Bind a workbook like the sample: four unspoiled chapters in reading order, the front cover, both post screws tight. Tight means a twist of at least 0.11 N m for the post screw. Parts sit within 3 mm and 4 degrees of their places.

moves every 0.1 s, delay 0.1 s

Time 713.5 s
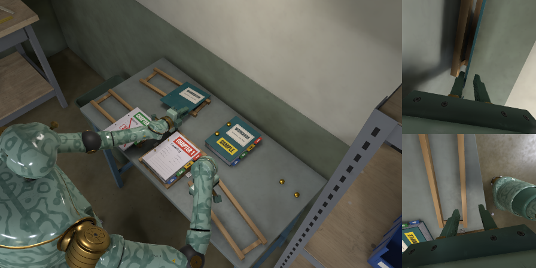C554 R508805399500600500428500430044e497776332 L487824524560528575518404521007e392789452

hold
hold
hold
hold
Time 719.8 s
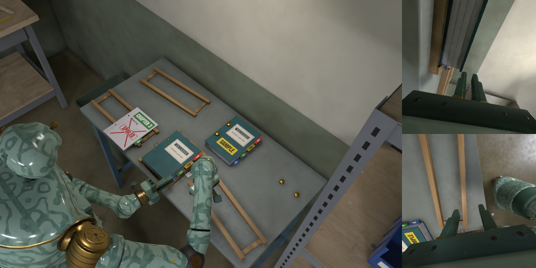C554 R508805399500600500428500430044e497776332 L475820429581500559493401509013e363816420

L483479500496496506500
L486485503497496504500
hold
hold
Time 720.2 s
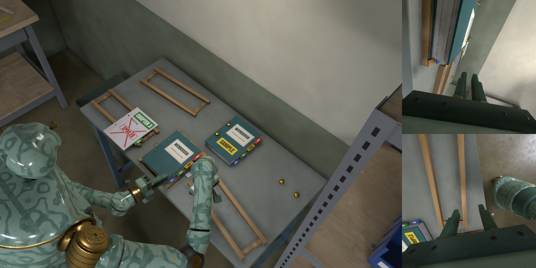C554 R508805399500600500428500430044e497776332 L471814428579508561500401514013e359817417

L500499500
Le502499504
L500499499e508497519
L500500499499500500500e515494534
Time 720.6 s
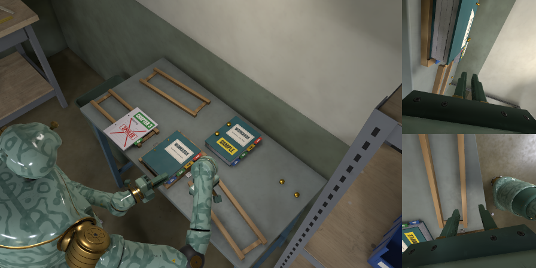C554 R508805399500600500428500430044e497776332 L471813428579508561500401514013e359817417

Le518490540
Le521487538
L500501500e522484535
Le523482533
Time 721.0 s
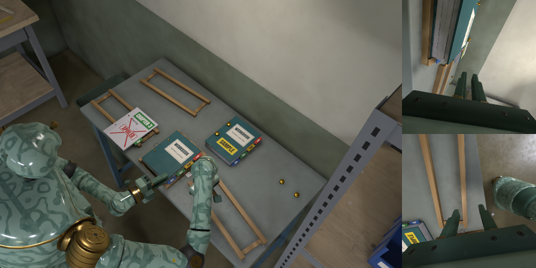C554 R508805399500600500428500430044e497776332 L471813428579508561499401514013e366813432

L496500503500500501532e518483529
L488498509e501490523
L478497516498500503500e484497521
L469497524496500505500e471499525
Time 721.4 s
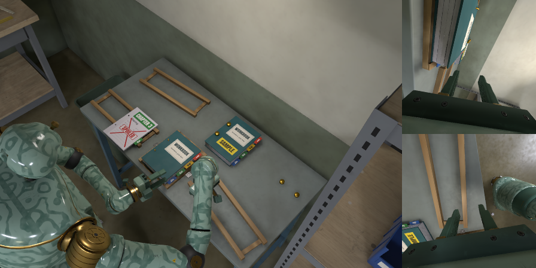C554 R508805399500600500428500430044e497776332 L468813430579509561500401514045e372807444

L464497533493500509500e464497530
L463497543489499514500e461492534
L462496549485499519500e461487534
L463495550483499522500e464483533
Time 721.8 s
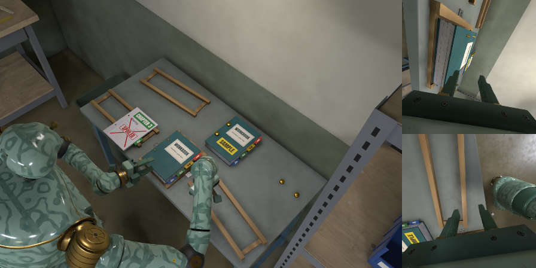C554 R508805399500600500428500430044e497776332 L453812445576529559516405527045e358805457

L463495550482500524500e469478532
L463496549481500525500e475474531
L464496548480500526500e482470531
L465495546479500528500e489464532
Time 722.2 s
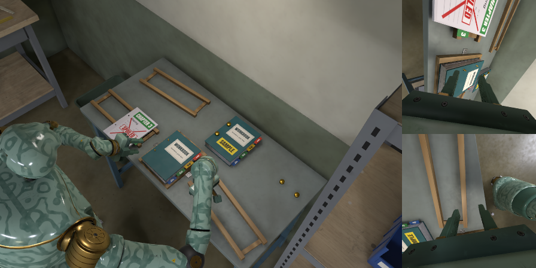C554 R508805399500600500428500430044e497776332 L437811466559567546545426550045e344796470

L466494544479500529500e494456533
L466493543479500529500
L468492540479499526500
L471492536481499523500
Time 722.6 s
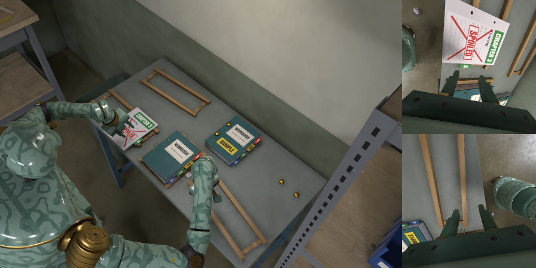C554 R508805399500600500428500430044e497776332 L423808484526594521567467566045e341779483

L477492529485499519500
L483494520490500514500
L489496512494500508500
L495498505497500504500
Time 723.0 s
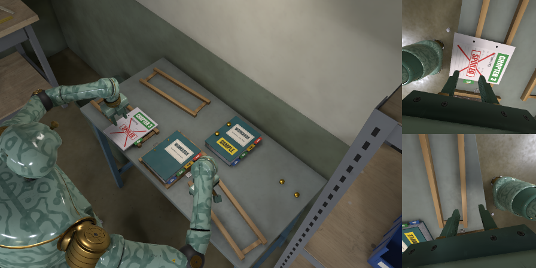C554 R508805399500600500428500430044e497776332 L414806494502600501571497570045e342768489

L498499502
hold
hold
hold
B502499503
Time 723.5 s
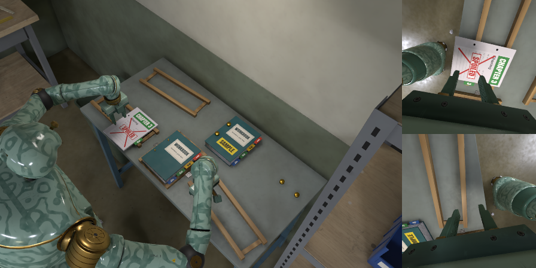C554 R508805399500600500428500430044e497776332 L413805495500600500571500570045e343766489

B506497508
B509496512
L501500500 B512495516
B515493520
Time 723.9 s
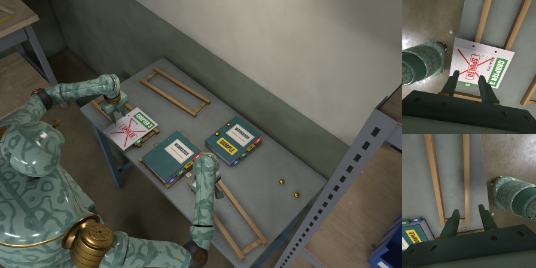C554 R510805403500600500430500428044e499776335 L413805497500600500569500572045e343766490

B518492524
B521491528
B523491530
B525490533
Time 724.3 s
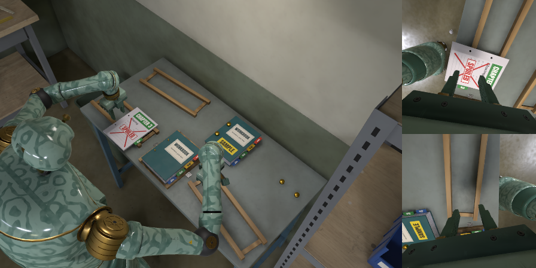C554 R514805416500600500436500423044e508776347 L411805503500600500564500577045e341766490

B526489534
B527488536
B528488536
B528489536
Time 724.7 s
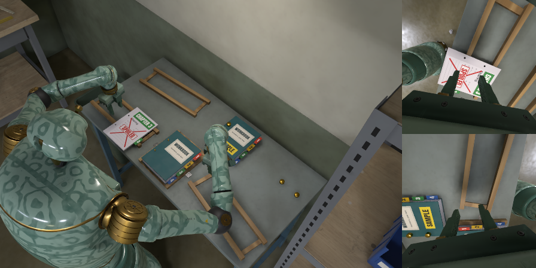C554 R519805435500600500444500417044e520776365 L407805510500600500556500583045e340766491

B527489536
B527489536
B525489533
B523490531
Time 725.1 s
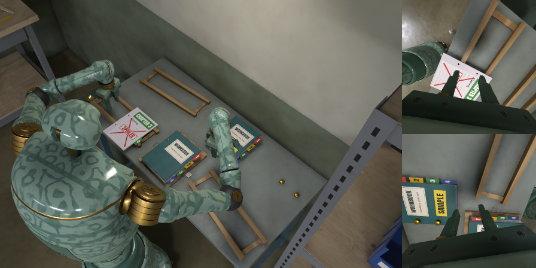C554 R522805455500600500453500412044e530776385 L403805518500600500547500588045e338766491

B521491528
B520492525
B517493522
B513494518
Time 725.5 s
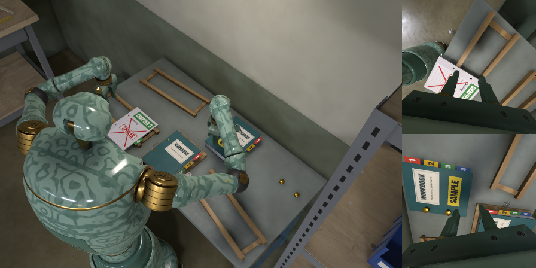C554 R523805470500600500460500408044e537776402 L399805523500600500540500592045e336766492

B510495514
B507497509
hold
hold
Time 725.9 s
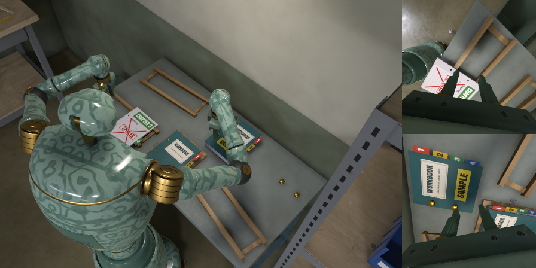C554 R523805476500600500463500407044e540776410 L397805526500600500536500593045e335766492

hold
hold
hold
hold
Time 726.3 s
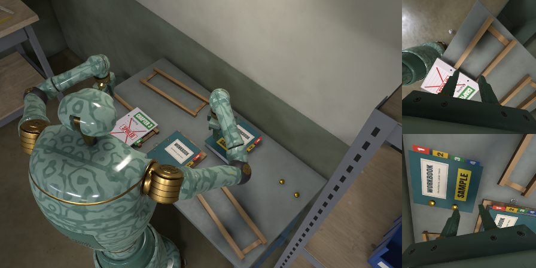C554 R523805476500600500463500407044e540776411 L397805526500600500536500593045e335766492

hold
R509501493500508500496e508494491
R520503486500517500500e516487480
R531504479500526500500e519485470
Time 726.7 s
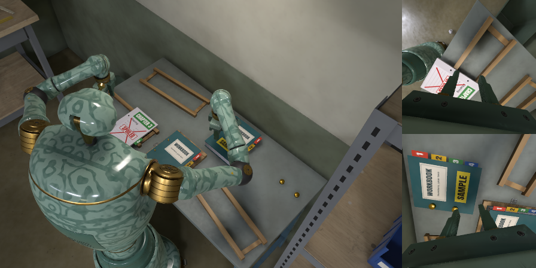C554 R525806475500600500456500410044e541776409 L397806526500600500537500593045e335766492

R538505474500532500500
R542506471500537500500
R544507471500538500500
R544507471500538500500
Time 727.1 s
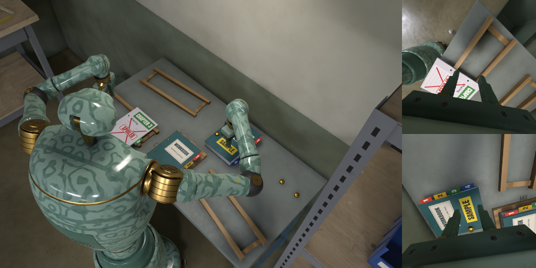C554 R541809464500600500420500441040e548770396 L397805525500600500537500593045e335766492

R544506470500538499500
R544506470500538499500e506490469
R543506470500538500500e504491472
R543507470500537500500e502492476
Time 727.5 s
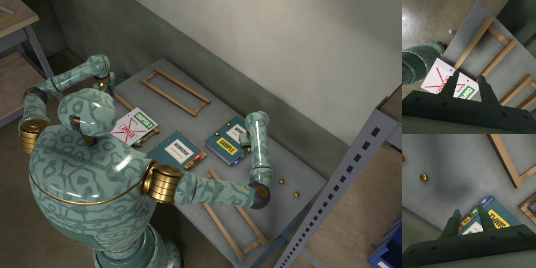C554 R560812452500600500400500492040e552765382 L397805525500600500536500593045e335766492

R543506471500536499500e502490480
R540507473500534499500e501491483
R537507475500530499500e501493487
R531508479500521500500
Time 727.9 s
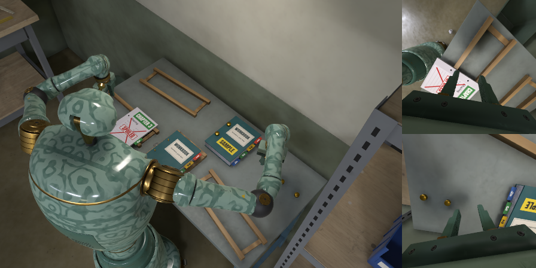C554 R578815441500600500410500543040e553761373 L397805525500600500537500593045e335766492

R526508482500514500500
R522509484500509499500
R521511485500506499500
R521511486500505500500
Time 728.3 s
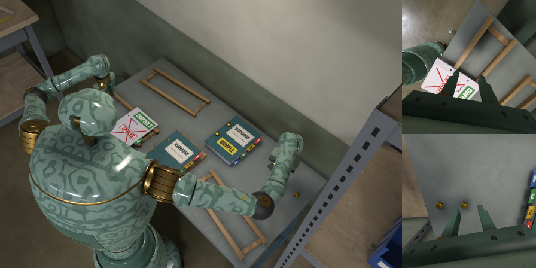C554 R589819433500600500420500560040e553760371 L397805525500600500537500593045e335766492

R521512486500505500500
R521511485500505499500
R521511485500505499500
R522511485500505500500
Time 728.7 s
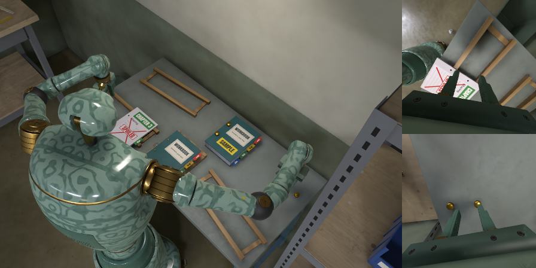C554 R598824427500600500424500566040e552762371 L397805526500600500537500593045e335766492

R521511486500504500500
R518510488500504499500
R515507490500503499500
R508504494
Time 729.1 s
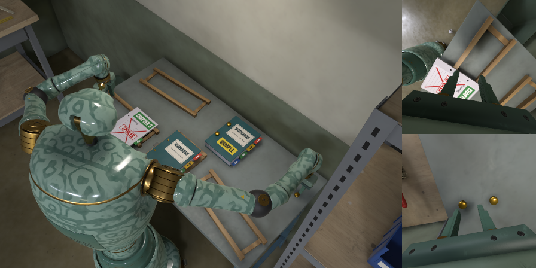C554 R606828422500600500429500570040e552764374 L397805525500600500537500593045e335766492

hold
hold
hold
R500500500500501500500
hold
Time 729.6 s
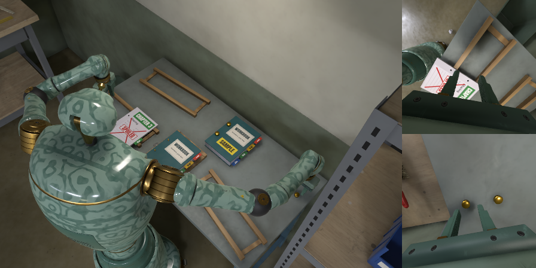C554 R608829421500600500429500570040e552765376 L397805525500600500537500593045e335766492

hold
hold
hold
R500499499
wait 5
R500499499
hold
hold
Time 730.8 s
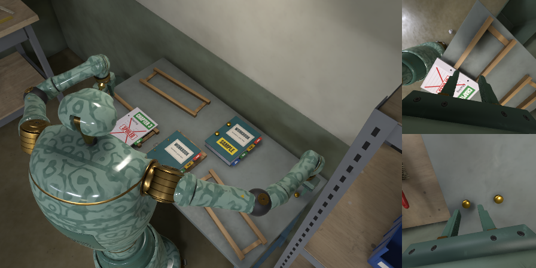C554 R608829421500600500430500571040e552765376 L397805525500600500537500593045e335766492

R500499500
hold
R500500499
R500506497
R500512495
R500514495
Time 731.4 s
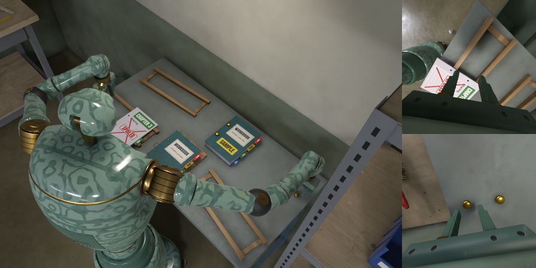C554 R608831420500600500430500571040e552765376 L397805525500600500537500593045e335766492

R500513496
R500512498
R500510500
R500506500
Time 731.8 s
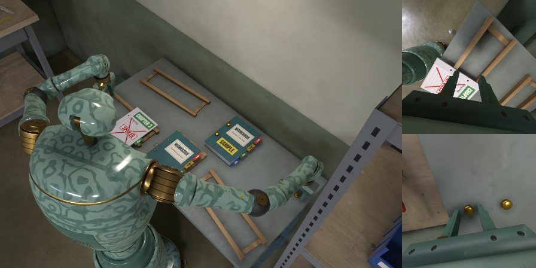C554 R608836419500600500430500571040e551767376 L397805525500600500537500593045e335766492

hold
hold
hold
R500499500500500500460
hold
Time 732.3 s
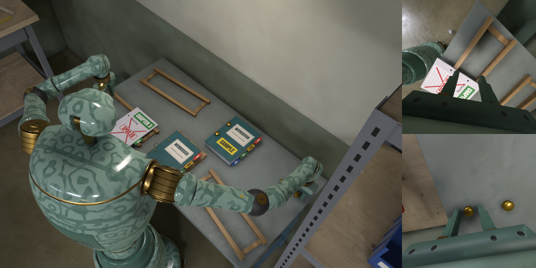C554 R608837419500600500430500571040e551768377 L397805525500600500537500593045e335766492

hold
hold
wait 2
R499487499501499500500
R498473500501497500500
